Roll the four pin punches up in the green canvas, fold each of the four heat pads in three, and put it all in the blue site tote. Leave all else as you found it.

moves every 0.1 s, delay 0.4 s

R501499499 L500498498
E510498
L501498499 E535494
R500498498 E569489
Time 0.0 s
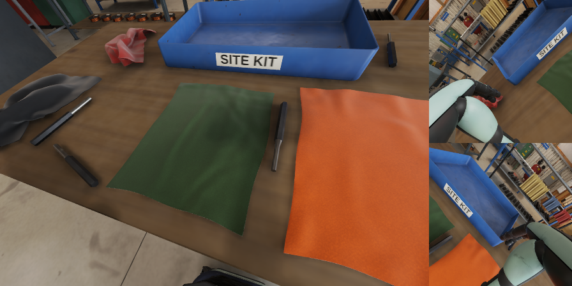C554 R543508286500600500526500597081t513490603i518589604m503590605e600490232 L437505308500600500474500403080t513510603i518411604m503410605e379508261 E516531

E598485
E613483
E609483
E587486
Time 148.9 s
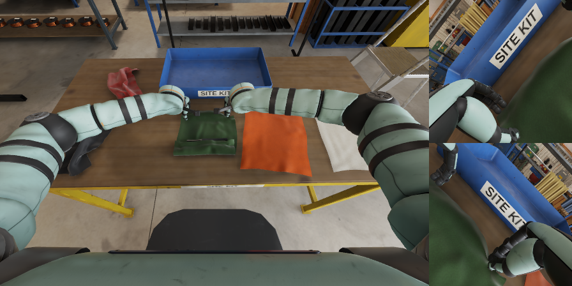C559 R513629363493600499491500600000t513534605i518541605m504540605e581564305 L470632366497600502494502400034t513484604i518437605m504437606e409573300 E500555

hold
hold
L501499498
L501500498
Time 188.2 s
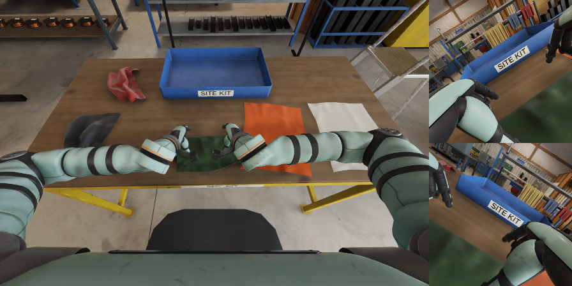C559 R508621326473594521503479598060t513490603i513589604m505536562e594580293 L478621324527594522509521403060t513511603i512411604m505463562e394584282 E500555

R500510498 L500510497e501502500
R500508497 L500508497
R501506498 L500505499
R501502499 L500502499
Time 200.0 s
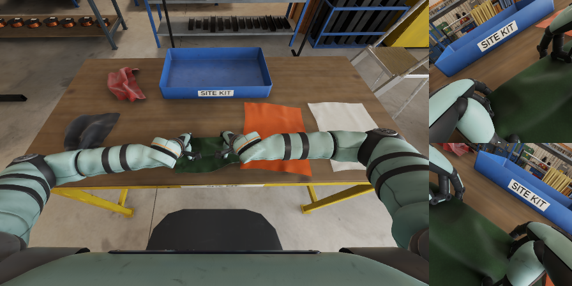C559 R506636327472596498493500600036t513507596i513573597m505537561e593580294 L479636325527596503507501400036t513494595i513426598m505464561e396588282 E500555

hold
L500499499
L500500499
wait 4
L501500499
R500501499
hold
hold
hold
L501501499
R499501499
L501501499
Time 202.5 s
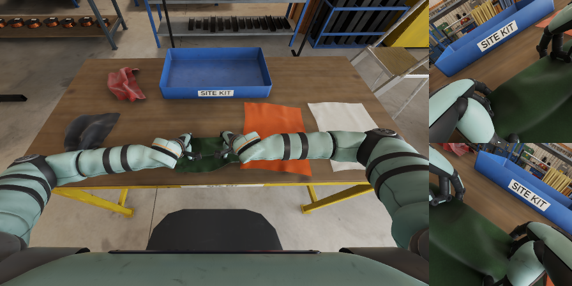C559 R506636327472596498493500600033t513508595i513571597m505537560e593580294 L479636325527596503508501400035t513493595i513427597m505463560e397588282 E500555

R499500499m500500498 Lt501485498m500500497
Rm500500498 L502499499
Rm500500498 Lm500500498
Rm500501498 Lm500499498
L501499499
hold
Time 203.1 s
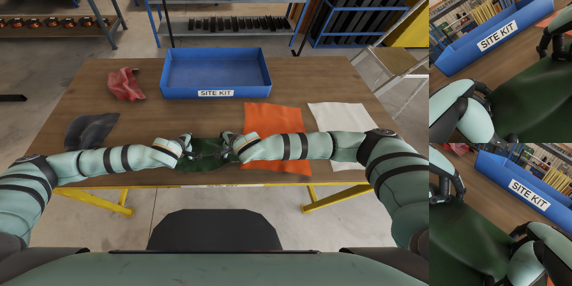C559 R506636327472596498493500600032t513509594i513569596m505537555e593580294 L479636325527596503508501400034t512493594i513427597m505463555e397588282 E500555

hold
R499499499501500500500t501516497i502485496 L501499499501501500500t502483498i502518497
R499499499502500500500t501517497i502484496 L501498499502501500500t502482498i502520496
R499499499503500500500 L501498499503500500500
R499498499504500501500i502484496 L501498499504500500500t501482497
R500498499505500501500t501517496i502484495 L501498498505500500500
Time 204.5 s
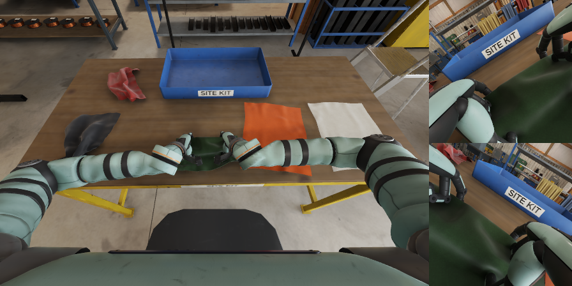C559 R506635327471595509493489599028t513511593i513566594m505538553e593583292 L479635325526596514507512401032t513491593i513430596m505462553e397590280 E500555

R500498499505500501500 L501499499505500501500
R500498499505500500500t502519494i503483492 L501499499505500501500i502518495
R500498499505500500500t502518494i503485493 L500499499505500500500
R500498499504500501500t501513496i501490496 L500498499504500500500
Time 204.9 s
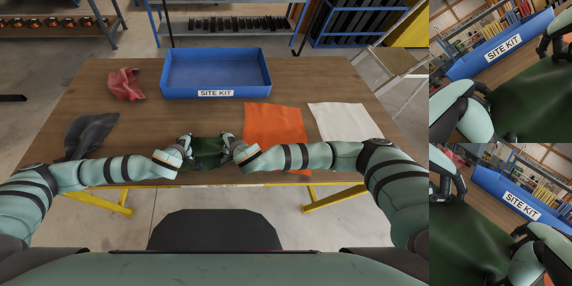C559 R506635327471595515493482598028t513511592i513566593m505538553e593585290 L479634325526594520507518402032t513491593i513430596m505462553e397592279 E500555

R499498499503500501500t501510497i501493498 L501499499503500501500
R500501499503501500500t500508499i500492498e498501500 L501501499503500500500t501483497i502518494
Rt500507499i501492498e499500500
Rt500509499i502490497 L500502500501500500500t501487498
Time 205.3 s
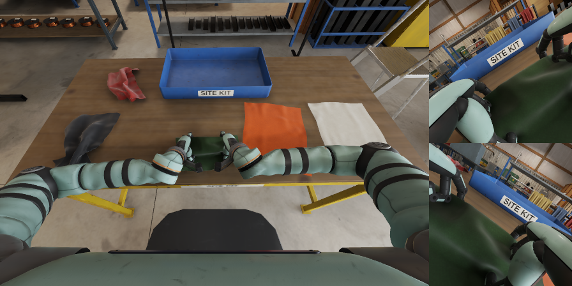C559 R506634327470593522493475597026t513513592i514565592m505538553e594587289 L479634325526593526507525403032t513491593i513430595m505462553e396593277 E500555

Rt500509498i502489496 Lt501488496i503516492
Rt501510498i502488496
Rt501511497i502488496
Rt501510497i502488495 L500502499
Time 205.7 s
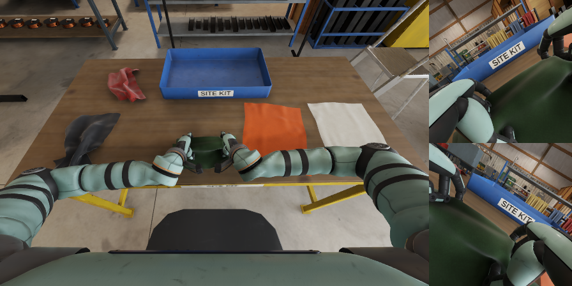C559 R506634327470592525494472596013t515523589i514559590m505538553e594587288 L480633326526592529507528404024t513484591i512432594m505463552e397594277 E500555

R499501499t501509498i502489496 Li503516493
Ri502489496 Lt500492499i503516493
Rt500507498i502488496 Lt500492499
Rt500508497i501487494
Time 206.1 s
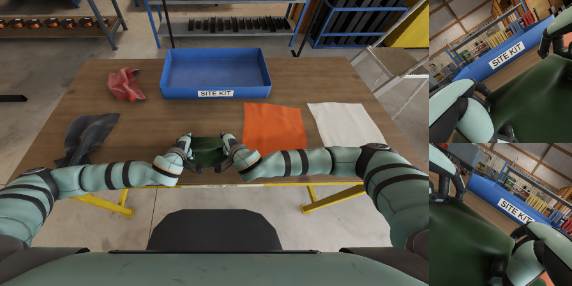C559 R506634327470592525494472596003t515530587i515553589m505538552e593587289 L479633326525592529507528404020t514481589i513433593m505463552e396594277 E500555

Rt500509496i501486493 Lt500492499
hold
Rt501509496
Rt500507498i502487494
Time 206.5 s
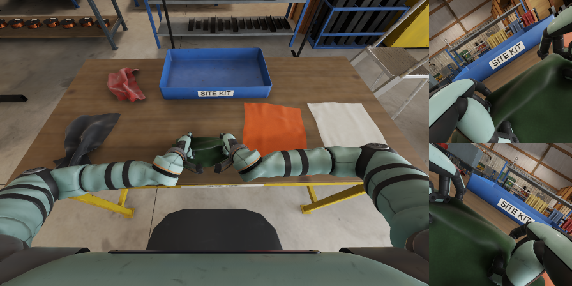C559 R506634327470592525494472596000t516533587i516553591m505538552e593587288 L479633326525593529507528404018t515479589i513433593m505463552e396594277 E500555

hold
hold
R499502498500499500500t500508497i497487492 Lt500491498i503519492
Ri495487493 Lt500489498
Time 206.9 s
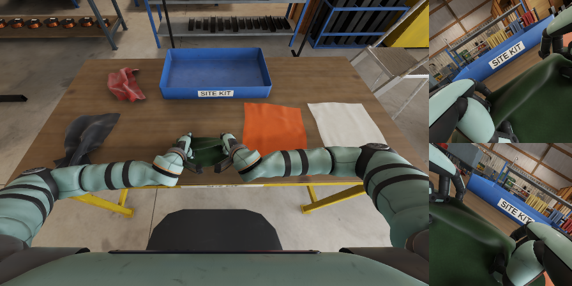C559 R506634327470592525494472596000t516536586i515551590m505538552e593587288 L479633325525593529507528404018t515479589i513433593m505463552e397594277 E500555

Rt500505499i496489495
Rt500503500i499490496m500500501
Rt500504499i499489494
Rt499502500i497492496m500499502
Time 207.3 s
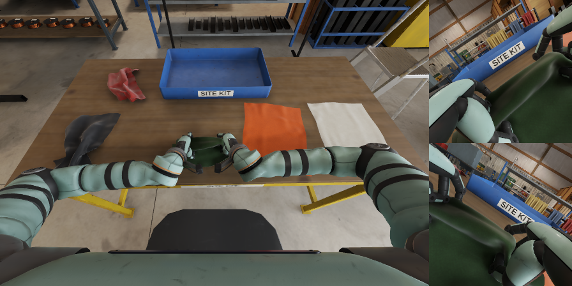C559 R506634327470592525494472596000t516536586i520550591m505538553e594587288 L479633325525593529507528404018t515479589i513434593m505463552e396594277 E500555

Rt499501501i499493497m500499503
Rt500501500i501492496
Rt500502500
Rt500503499i501491495
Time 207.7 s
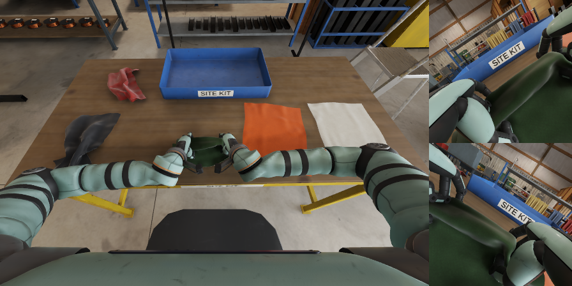C559 R505634327470592525493472596000t516536587i516550592m505538553e594587288 L479633325525593528507528404018t514479589i513434593m505463552e397594277 E500555

Ri502490495
R500501498t500504499
R500500498498501500500t500505498i502489494 L500501499499499499500
R500499498497501499500 L500500499498499499500
R500498499497501499500t500506498i501488494m500500499 L500499499498499499500
R500497499497501500500t501506497i503488493 L500499499498499499500t501488497
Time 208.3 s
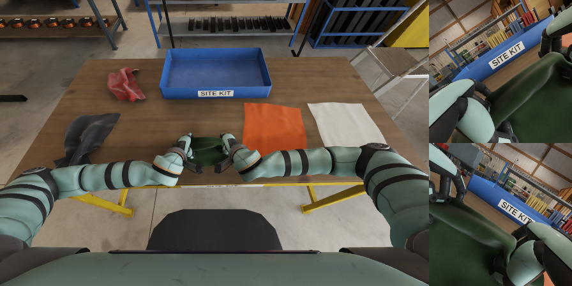C559 R506634327470592525493472596000t516536587i516550592m505536555e594587288 L480633326525593528507528404018t514479589i513434593m505463552e397594277 E500555

R500497499497501500500t501507496m500501499 L500498499498498500500t501487496i503518492
R500497499497501499500t501508496i503487493 L500497499498498500500i503518492e501498504
R500496499497501499500t501509495i503487492 L500497499498499499500
R500496499497501500500t501508496m500500499 L500497499498499499500t501487496i503515493
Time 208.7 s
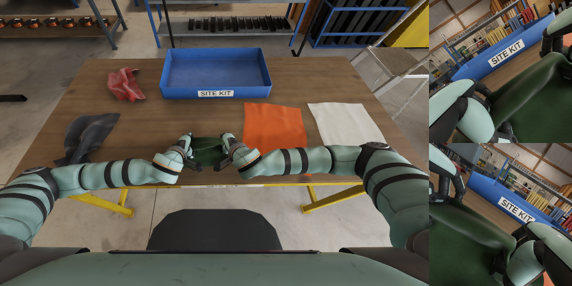C559 R506634327471593522495476597000t515535588i515549592m505537555e593587289 L480633325525593525508524403018t514480590i513435593m505463552e397593277 E500555

R500497499497501500500t500507497i502489494 L500497500498499499500t501490497i502511495
R500497499497501500500t500503499i501493496m500501499 L500497499498499499500t501495499i501506498
L500497499499499500500t501494498i501507497
Lt501492497i501509496
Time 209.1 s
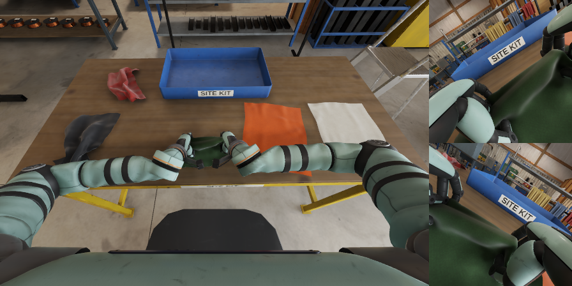C559 R505632327472594518496480598000t516535588i515549592m506537554e593586290 L479632325525594522510520402012t514477589i514442591m505462552e397593278 E500555

Lt501489496i502511495
Lt501493497i501507497
L500498499t501495499i501504499
hold
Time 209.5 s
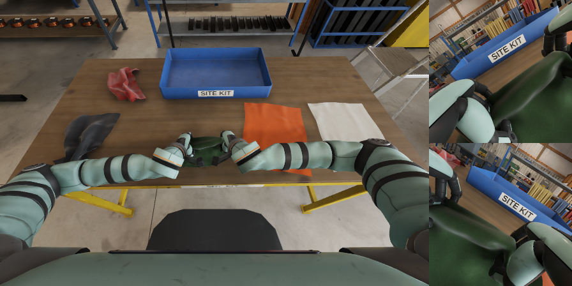C559 R505632327472595515497483599000t515534589i515548592m506538553e593585290 L480632325525595519511517402010t514476590i515443591m505462552e398593278 E500555

Li501505498
Lt501495498i501506498
hold
Lt501494498
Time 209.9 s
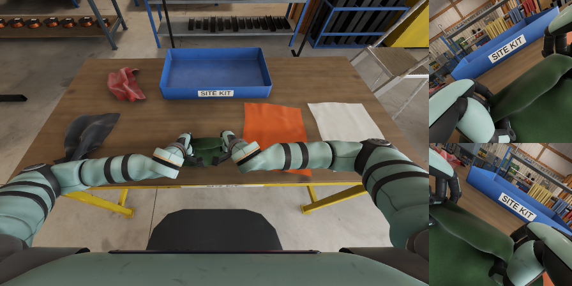C559 R505632327472595515497483599000t515534589i515548592m506538553e593585290 L479632325525595520511517402006t515473590i515446591m505462552e398593279 E500555

hold
Li501506497
hold
hold
hold
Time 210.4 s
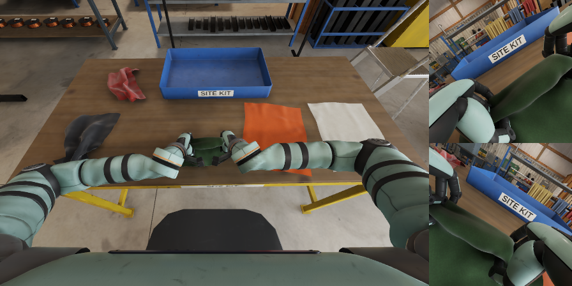C559 R505632327472595515497483599000t515534589i515548591m506538553e593585290 L479632325525595520511517402005t515473590i515447591m505462552e398593279 E500555

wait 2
R500498500 L501498500
R500497500 L501497500
R500495499 L500496499i501506497
R501495499 L500494499t501493497i501507497
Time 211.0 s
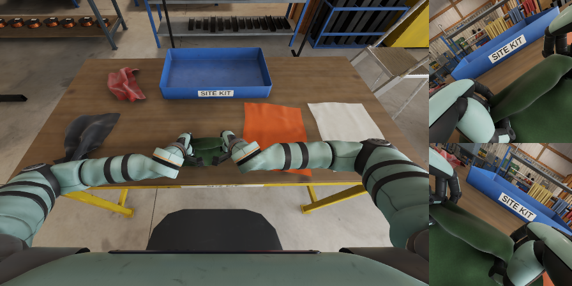C559 R505632327472595515497483599000t515534589i515548591m506538553e593585290 L479632325525595520511517402005t515472590i515447591m505462552e398593279 E500555

R500494499 L500493499t501491496i501508496
R500493498 L501493499t501489495i501510495
R500493498 L501493498t502487493i502511494
R500493499 L500493498t502486492i503512493
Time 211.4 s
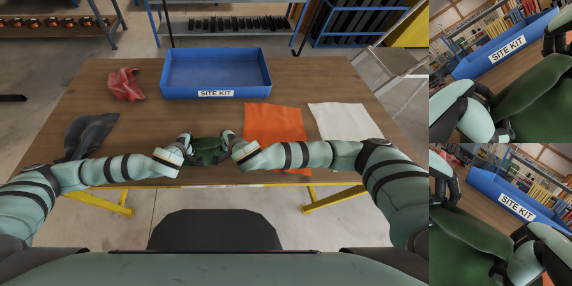C559 R506631327472595515497483599000t515534589i515548591m506538553e593585290 L479631325525595519511517402004t515472590i515448591m505462552e398593278 E500555

R500493499t501506497i502492496 L500492499t502484491i503514492
R500494499t501508496i502491495 L500492499
R500494499t501509495i502489494 L500492498
R500494499t502511494i502488492 L500492499
